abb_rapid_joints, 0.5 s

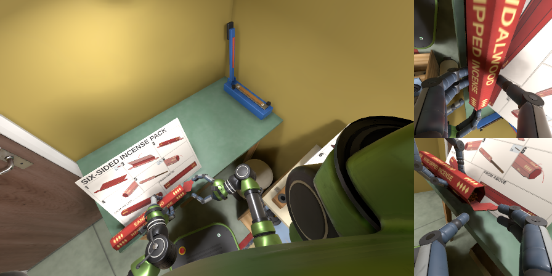R joints 13 -24 105 59 -107 -23, 357 -56 870, 48 82 -30, 86 -39 32, 50, tips 0 -34 145, 12 34 147, -12 33 147. L joints -64 -39 127 -68 -71 -76, 329 89 886, 49 -17 -85, 84 34 42, 43, tips 0 30 145, 12 -30 146, -12 -31 147. Torso joints 668. Base. Head -20 57. Camera 129 -23 1661, 49 -19 -85, -34 -94 1
T_ROB_R: MoveAbsJ [12.6,-23.9,105.3,59.1,-107.1,-23.4], vmax, fine, tool0;
T_ROB_R: g_MoveTo 49.9;
T_ROB_R: Set_thumb [0.0,-33.7,145.0];
T_ROB_R: Set_index [11.5,34.0,146.9];
T_ROB_R: Set_middle [-11.5,32.6,146.5];
T_ROB_L: MoveAbsJ [-64.2,-39.3,127.4,-68.0,-70.6,-75.9], vmax, fine, tool0;
T_ROB_L: g_MoveTo 42.9;
T_ROB_L: Set_thumb [0.0,29.6,145.1];
T_ROB_L: Set_index [11.5,-29.9,146.5];
T_ROB_L: Set_middle [-11.5,-30.9,146.8];
Set_torso [667.6];
Set_base [0.0,0.0,0.0];
Set_head [-20.1,57.2];

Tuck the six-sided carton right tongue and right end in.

T_ROB_R: MoveAbsJ [14.2,-23.6,107.0,57.0,-108.8,-23.4], vmax, fine, tool0;
T_ROB_R: g_MoveTo 48.0;
T_ROB_R: Set_thumb [0.0,-34.0,145.1];
T_ROB_R: Set_index [11.5,29.6,146.6];
T_ROB_R: Set_middle [-11.5,32.9,146.5];
T_ROB_L: MoveAbsJ [-64.2,-39.4,127.4,-68.1,-70.7,-75.7], vmax, fine, tool0;
T_ROB_L: g_MoveTo 28.3;
T_ROB_L: Set_thumb [0.0,20.4,143.1];
T_ROB_L: Set_index [11.5,-22.1,144.7];
T_ROB_L: Set_middle [-11.5,-22.6,145.1];
Set_base [0.0,0.1,0.0];
Set_head [-20.2,57.2];
